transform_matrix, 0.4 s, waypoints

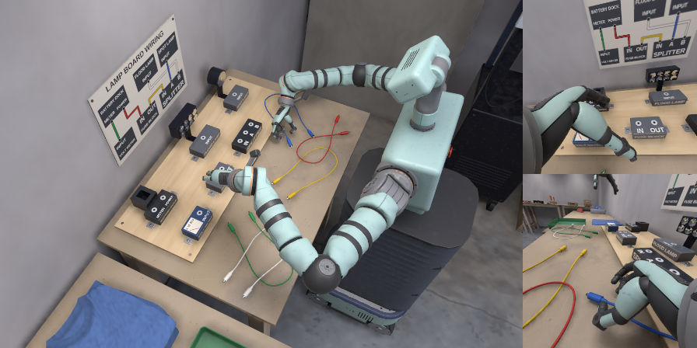R 469 -26 908, -55 33 -76, 52 85 0, 24, tips 14 14 90, 14 65 91, 6 37 63. L 518 332 1079, 23 -52 -82, -91 -41 0, 81, tips 13 10 103, 18 -89 104, 3 -89 105. Base. Camera 91 931 2120, 26 -51 -82, -89 -45 0
right matrix: -0.652 0.520 -0.551 0.469 0.399 0.854 0.334 -0.026 0.645 -0.002 -0.764 0.908; gripper: 0.024; thumb: 0.014 0.014 0.090; index: 0.014 0.065 0.091; middle: 0.006 0.037 0.063
left matrix: 0.340 -0.911 0.233 0.518 -0.750 -0.412 -0.518 0.332 0.568 0.001 -0.823 1.079; gripper: 0.081; thumb: 0.013 0.010 0.103; index: 0.018 -0.089 0.104; middle: 0.003 -0.089 0.105
base: 0.000 0.000 0.000

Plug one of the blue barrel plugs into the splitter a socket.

right matrix: -0.665 0.582 -0.469 0.460 0.478 0.814 0.331 -0.022 0.574 -0.004 -0.819 0.898; gripper: 0.017; thumb: 0.014 0.018 0.090; index: 0.014 0.058 0.091
left matrix: 0.339 -0.911 0.233 0.518 -0.751 -0.412 -0.517 0.332 0.567 0.001 -0.824 1.080
